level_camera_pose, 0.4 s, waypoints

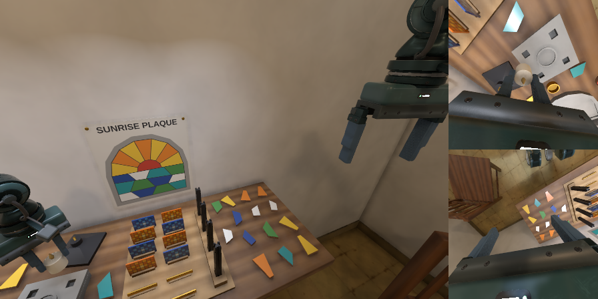R 279 150 272, 0 100 0, -100 0 -7, 110. L -420 429 252, 0 100 1, -55 1 -84, 34. Base. Head -4 27. Camera 542, 0 46 89, 100 0 0
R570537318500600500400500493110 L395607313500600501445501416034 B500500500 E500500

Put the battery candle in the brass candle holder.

L374612302500600500467500406000
